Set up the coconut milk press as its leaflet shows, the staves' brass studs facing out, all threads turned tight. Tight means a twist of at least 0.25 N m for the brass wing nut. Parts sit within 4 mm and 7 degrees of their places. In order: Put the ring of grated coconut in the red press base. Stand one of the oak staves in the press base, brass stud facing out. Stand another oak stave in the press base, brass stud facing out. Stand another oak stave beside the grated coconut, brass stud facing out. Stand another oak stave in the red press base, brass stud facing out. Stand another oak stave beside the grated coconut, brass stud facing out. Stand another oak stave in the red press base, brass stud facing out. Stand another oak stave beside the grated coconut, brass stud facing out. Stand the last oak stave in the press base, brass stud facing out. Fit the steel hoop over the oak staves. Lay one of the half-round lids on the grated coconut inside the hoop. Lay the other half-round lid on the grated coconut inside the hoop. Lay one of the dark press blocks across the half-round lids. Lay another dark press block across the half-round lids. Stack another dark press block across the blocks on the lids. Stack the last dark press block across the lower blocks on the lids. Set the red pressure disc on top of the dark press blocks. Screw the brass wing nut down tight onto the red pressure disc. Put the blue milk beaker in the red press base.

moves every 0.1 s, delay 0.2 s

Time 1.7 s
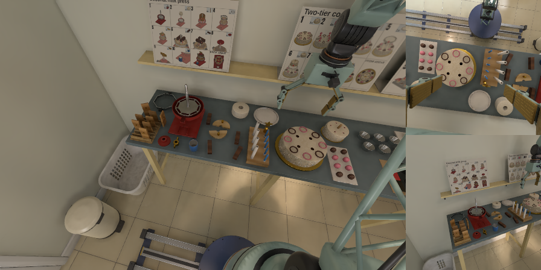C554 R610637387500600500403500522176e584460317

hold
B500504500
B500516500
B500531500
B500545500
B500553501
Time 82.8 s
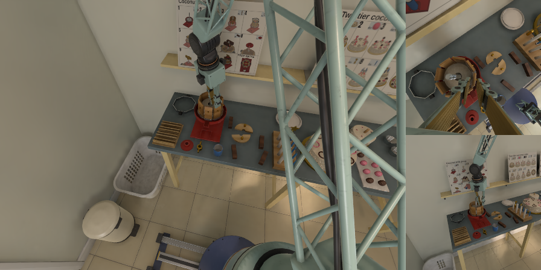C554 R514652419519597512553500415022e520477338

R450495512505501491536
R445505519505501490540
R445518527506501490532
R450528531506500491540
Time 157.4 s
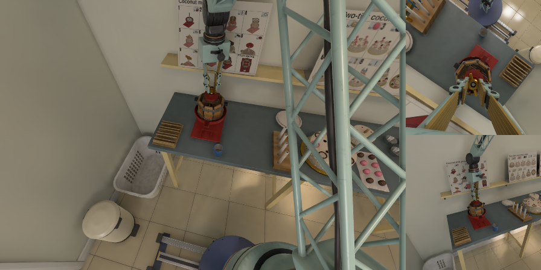C554 R512642434500600500401500490029e530481346

R500500500500542500500
R500500501500542500500
R499500501500542500500
R499500501500542500500
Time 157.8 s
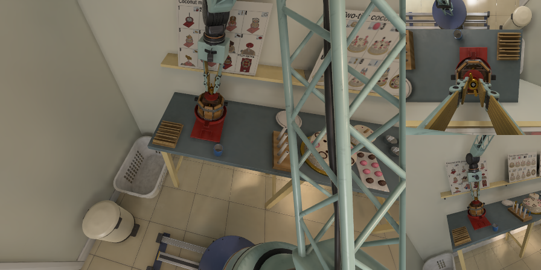C554 R512642434500600500413500549029e530481346

R499500501500542500500
R500500501500542500500
R500500501500542500500
R500500501500538500500
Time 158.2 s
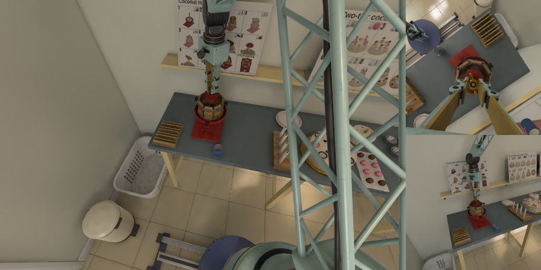C554 R512642434500600500458500591029e530481346

R500500500500532500512
R500500500500520500500
hold
hold
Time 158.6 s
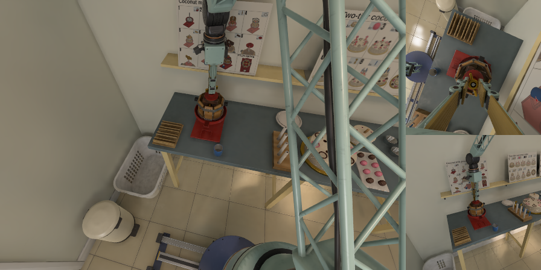C554 R512642434500600500503500600037e530481346

hold
R500495500
R500488500
R500480501
R500478501500499500491
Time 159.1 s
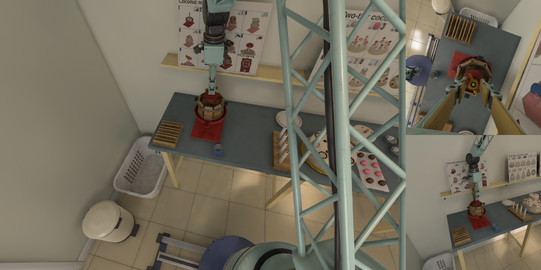C554 R512641434500600500503500600041e531480345

R500482504500498500500
R500488506501496500471
R501494514502490499500
R502499520503485498475
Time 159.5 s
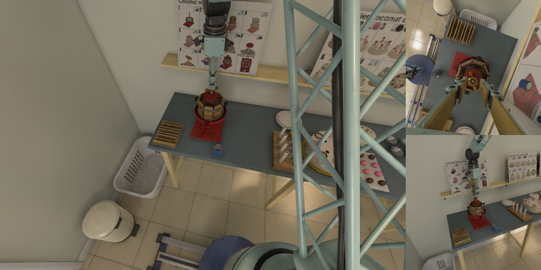C554 R512633435500600501501499600032e531477342

R502505519504485498500
R501510514504488499500
R500513507503493500500
R500517504502497500500
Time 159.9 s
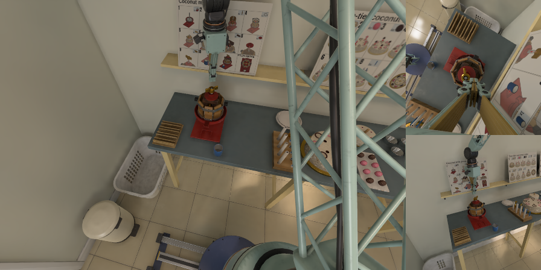C554 R513633442502600505482496598000e531480344

R500519502
R500516500
R500511500
hold
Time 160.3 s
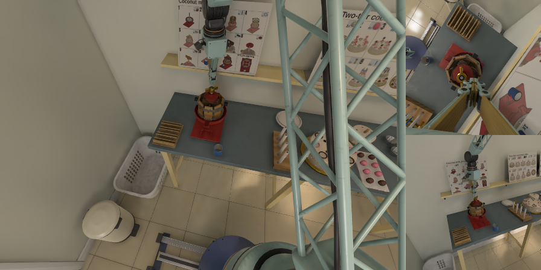C554 R512640444501600506478494597000e530483347

hold
hold
R511500499500494499500
R522500495500489499500
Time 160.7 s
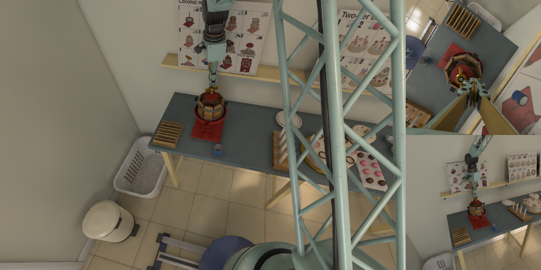C554 R512642444501600507478494597000e530483348

R526500481500487499500
R521500466500487499500
R502500459500487499500
R483500461499487499500
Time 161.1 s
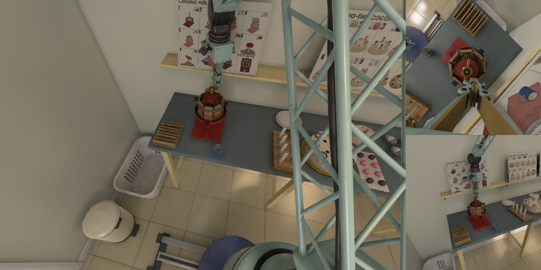C554 R521642439502600507463494593000e535479343

R467500472498487498500
R459500483498487498500
R460500506498487499500
R467502526498487499500
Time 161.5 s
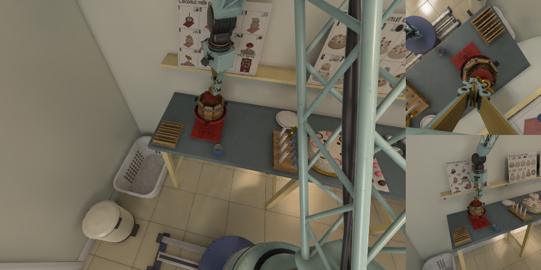C554 R513642425502600508446494584000e529474337

R486502540498487500500
R505502542499486500500
R524500537500486501500
R535501527501487501500
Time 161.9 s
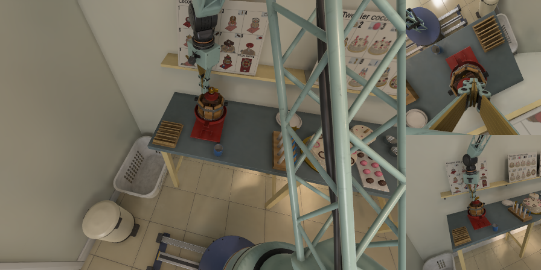C554 R503642435503600506431498572000e525482345

R542501506502487500500
R540500485502487499500
R524499466502487499500
R505500458501487499500
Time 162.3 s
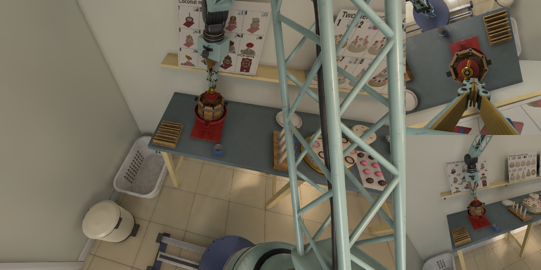C554 R517643442501600506418498557000e534482347

R486500458500487498500
R474500465499487497500
R462500484498487498500
R458500505498487498500
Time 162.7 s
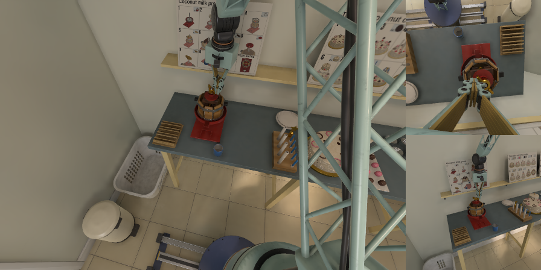C554 R517643427501600509408497540000e532474338

R469502526498487499500
R483502539498487499500
R502501544499487500500
R516502543500487501500
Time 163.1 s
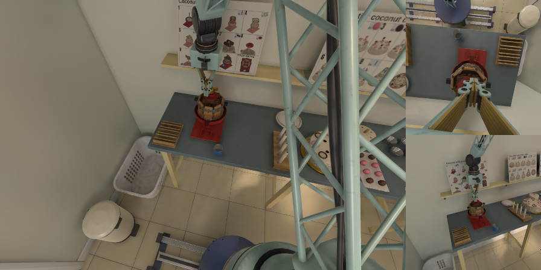C554 R504643430503600507402501522000e524480343

R532501526501487501500
R543501507502487500500
R538500484502487500500
R526499466501487499500
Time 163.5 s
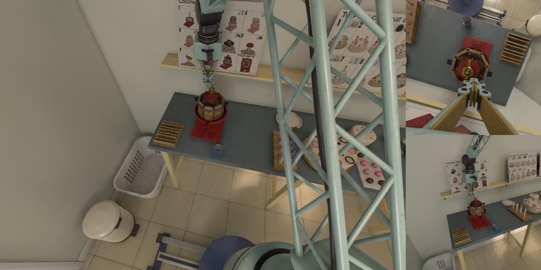C554 R512643444502600505400502503000e531485349

R510500457500487498500
R495500457500487498500
R476500467499487498500
R461500483499487498500
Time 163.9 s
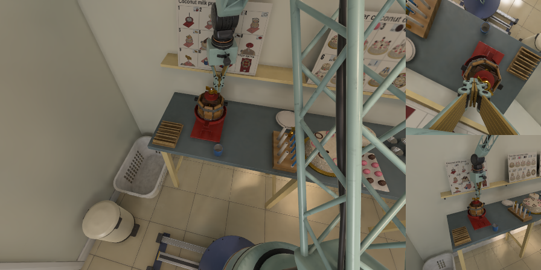C554 R520644430501600508401502483000e534475340

R459501507498487498500
R466501526498487499500
R480501541498487500500
R493502544499487500500
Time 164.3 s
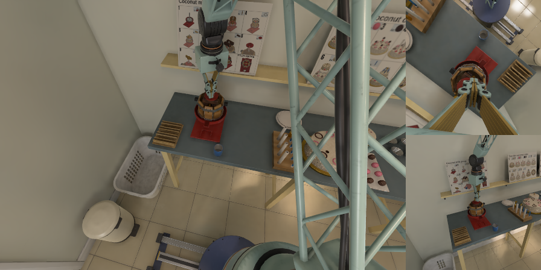C554 R506643427502600508407505465000e525477340

R515501538500487500500
R533501527501487501500
R542500505502487501500
R540500485502487500500
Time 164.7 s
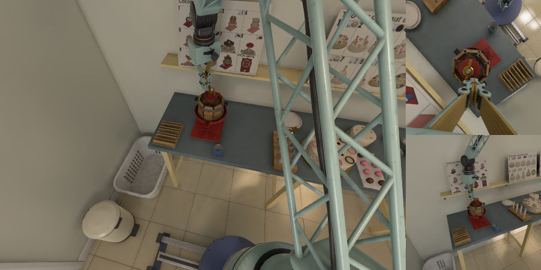C554 R507644442503600505415505447000e528486349

R529499467501487499500
R518500460501487499500
R496501459500487498500
R477500464499487498500
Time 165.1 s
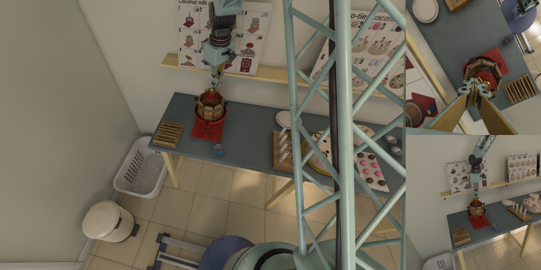C554 R521644435501600507427505432000e535478343

R468500480498487497500
R472499495498488498500
R484493503498492499500
R494486502498496500500
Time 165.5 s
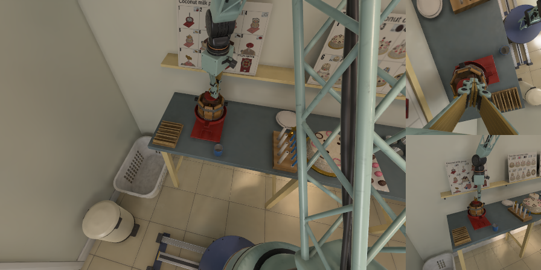C554 R512644423502600508441508419000e529474338

R499481502499495501500
R500483502500491500514
R500485505499482499500
R500485507498475499537
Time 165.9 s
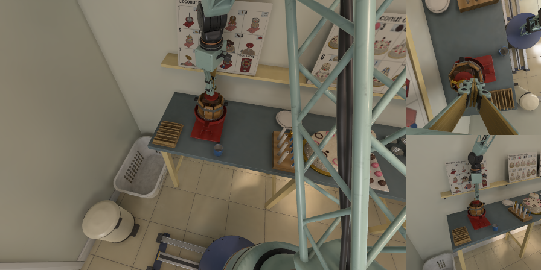C554 R510638424502600507449507414000e529472335

R502487511497469499500
R504491513496465500500
R503496515496465500517
R504502515497468500500
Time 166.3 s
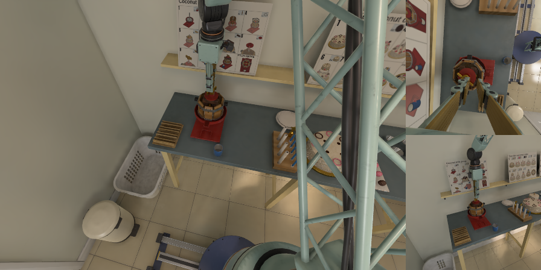C554 R510632428501600504486504401037e530473337

R503508513498475500500
R503514509499483500500
R501514504500490501500
R500508502
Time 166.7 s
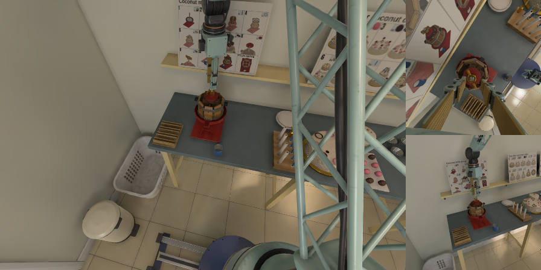C554 R512634433500600499527499404048e531478343

hold
hold
hold
R500506499501498499500
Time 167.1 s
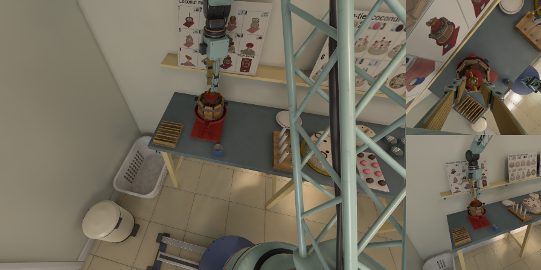C554 R512637434500600500533500406048e531479344

R500513499501495499500
R500518499
R500518500
R500512500
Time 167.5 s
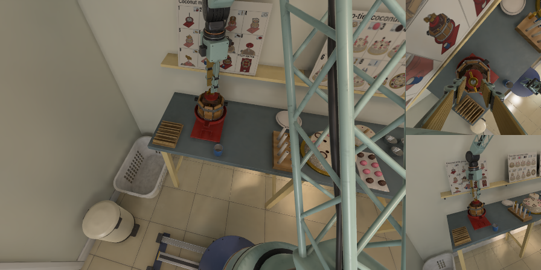C554 R512640434500600500537500407048e530481345

R500504501500500500473
R500500500
hold
hold
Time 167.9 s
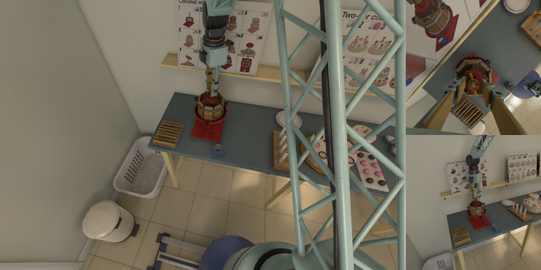C554 R512644434501600500537500407046e530482347

hold
hold
R500500500500502500500
R500500500500513500500
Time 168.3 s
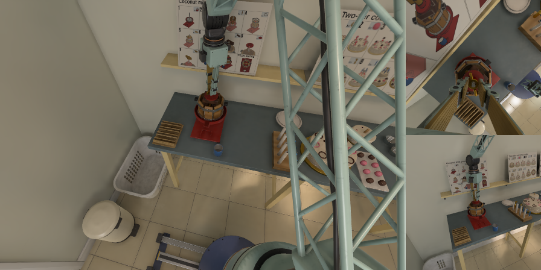C554 R512644434500600500537500407029e530482347

R500500500500525500500
R500500500500531500500
R500500500500532500500
R500500500500532500500
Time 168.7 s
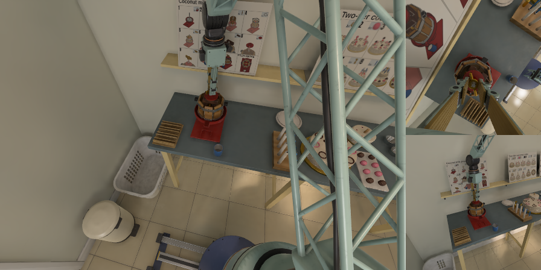C554 R512645434500600500508500400029e530482347

R500500500500532500500
R500500500500532500500
R500500500500531500500
R500500500500527500500
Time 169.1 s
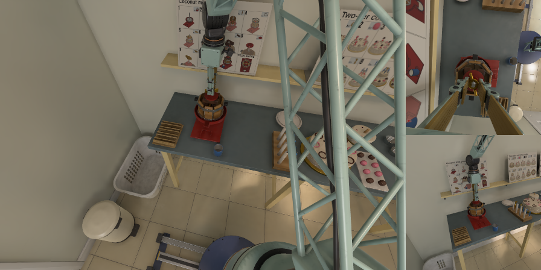C554 R512645434501600500462500408029e530483347

R500500500500523500500
R500500500500520500500
R500500500500517500500
R500500500500513500500
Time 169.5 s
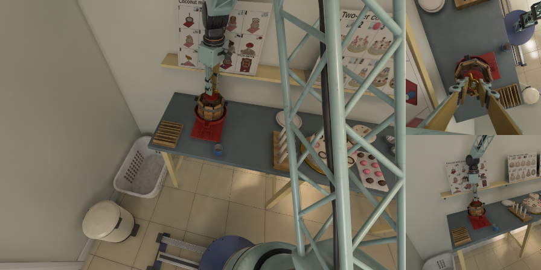C554 R512645434501600500434500425030e530483347

R500500500500510500500
hold
hold
hold
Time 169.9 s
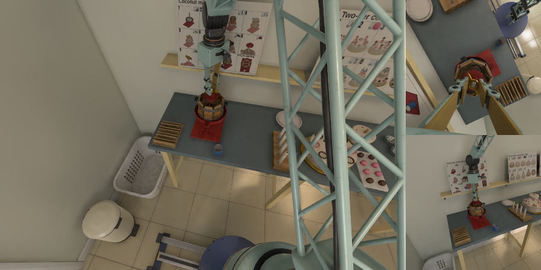C554 R512645434501600500425500434031e530483347

R500500500500503500513
hold
hold
hold
R500496500
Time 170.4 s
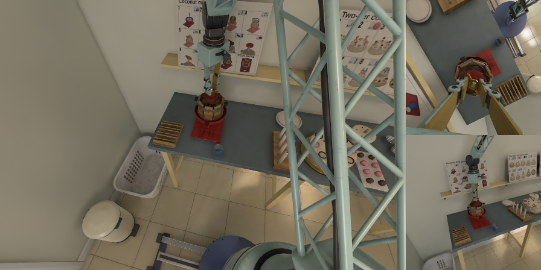C554 R512645434501600500424500435044e530483347

R500489500
R500482499
R500479498500500499500
R502481491500495496500
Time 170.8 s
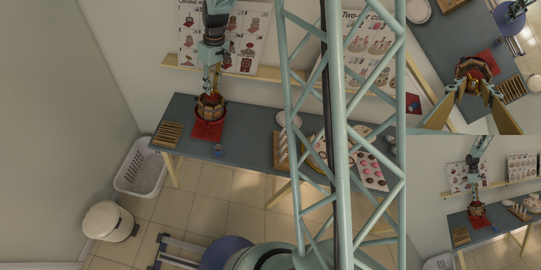C554 R512642434500600500423500436044e530481345

R506486480499487491500
R507494466498479486511
R506504453497473483500
R503516446495472482520
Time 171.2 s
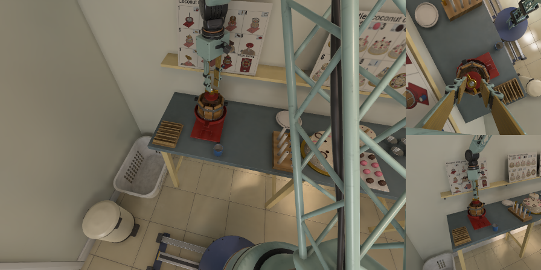C554 R513635429508600500432506427044e527475338

R500526445493474484500
R498536449492477486512
R497542452492481489500
R497545455493484491500
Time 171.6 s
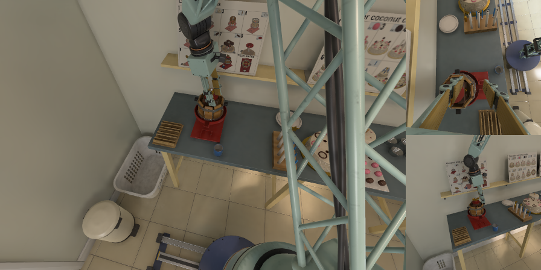C554 R514642407529596502467512406067e515473332

R498547459493486494503
R499549461494488496500
R499550462494490498500
R500548466495492500500
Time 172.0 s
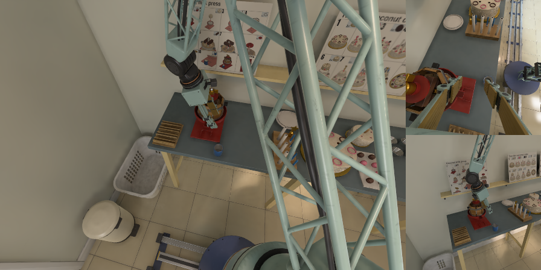C554 R513661389540592503491507401072e503482336

R501544472496494501500
R503534481497496501500
R503523490
R503512497
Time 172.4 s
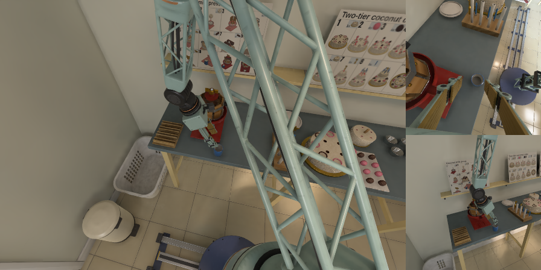C554 R514681375542591502503501400072e494493343

hold
R501501500
hold
hold
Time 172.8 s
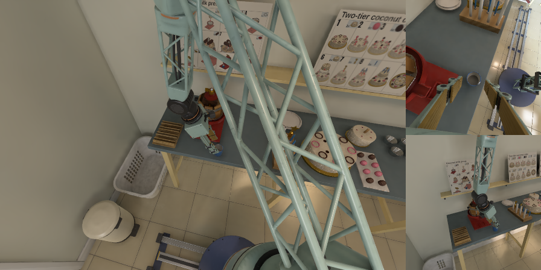C554 R515686374541591501503500400072e494495345

R503506500500500501500
R506512499
R509518500
R509520500
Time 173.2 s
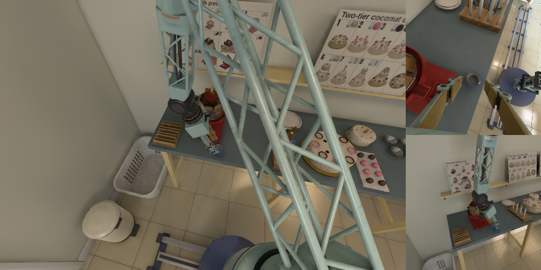C554 R515687374541591501503500400072e495496347

R509519501
R507517500
R504510500
R502504500501500500476
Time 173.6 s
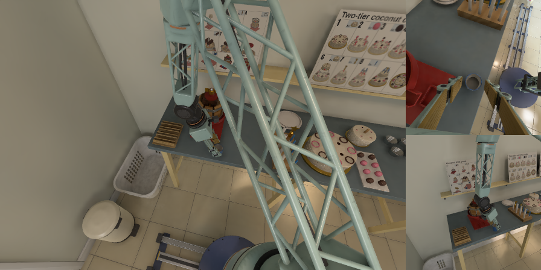C554 R519695374541591501503500400072e495503353

hold
hold
hold
hold
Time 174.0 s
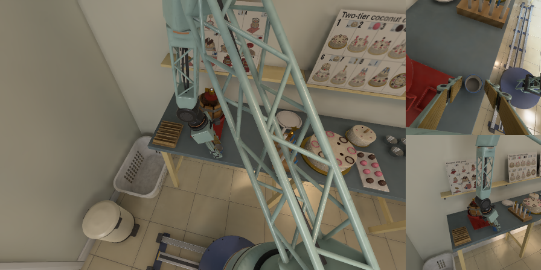C554 R520697374540591502503500400065e495504353

hold
R500499500
R500494500
R499487501500499500500
R494481503499493501500
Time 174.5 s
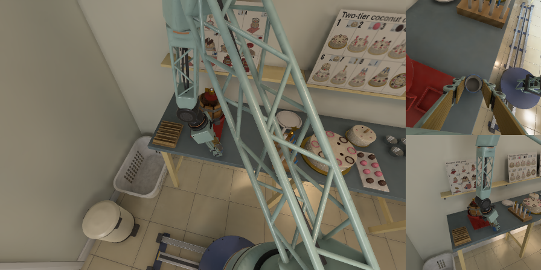C554 R520697374540591502503500400051e496503353

R487479507498485501500
R479482512499474501500
R472487517501466501500
R470494520502465501500
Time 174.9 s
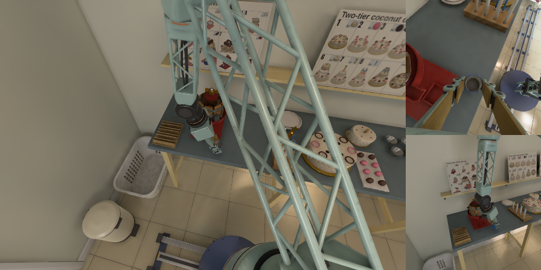C554 R516689376538592506518499402051e495495346

R470499521502468500500
R475503521502473499500
R482506520502480499500
R490508518501488500500
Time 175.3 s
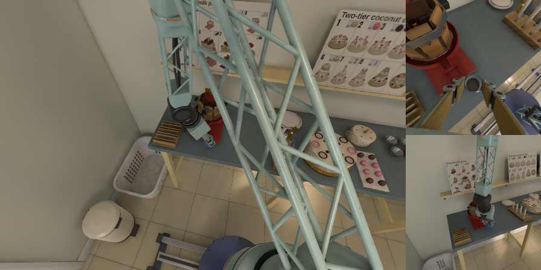C554 R504687384531592524562500421051e490494342

R498509516
R501506511
hold
R500500501
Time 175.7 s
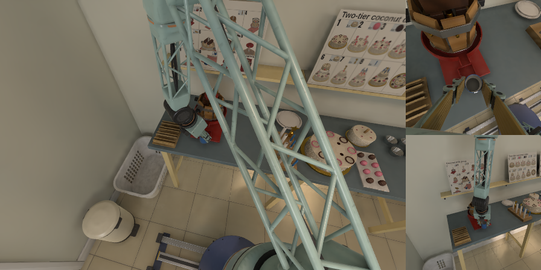C554 R501690391528591529573499431051e490498346

hold
hold
R501501501
R501502503
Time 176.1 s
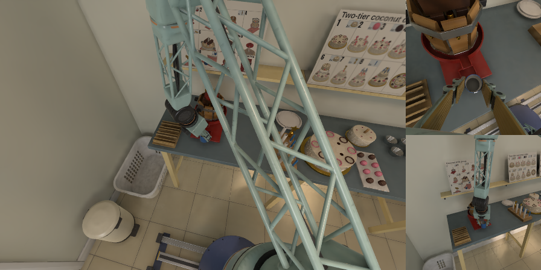C554 R501691392528591530573500431051e490498346

R502504507500499500500
R503506512
R504506516
R504504518
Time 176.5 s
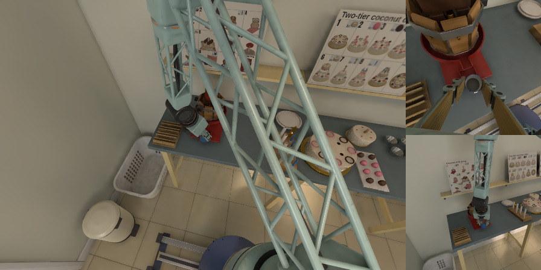C554 R502692394528591530573500432051e491500348

R503501515
R502501513
R502501508
R501501503501500500515
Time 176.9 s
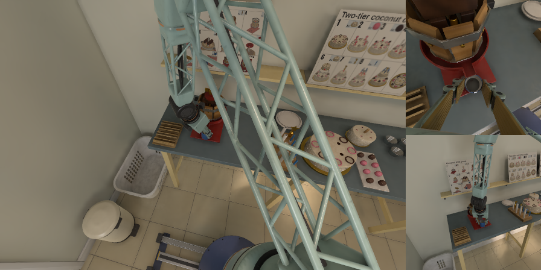C554 R503694401527592529573500432051e493502351

hold
hold
hold
hold
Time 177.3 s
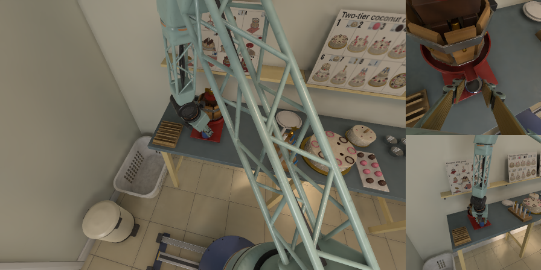C554 R504694402527591530573500432054e494502351

hold
hold
R499497499
R497491497
R495483494
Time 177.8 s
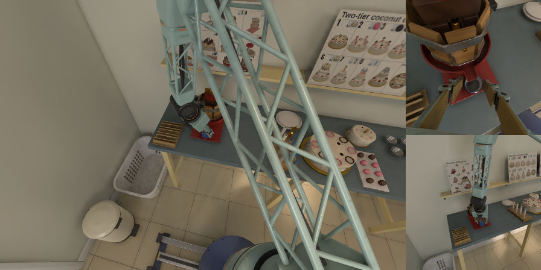C554 R504694402527591530573500432066e494502351

R493477492500500500503
R491472489
R489468485499500499518
R491464478
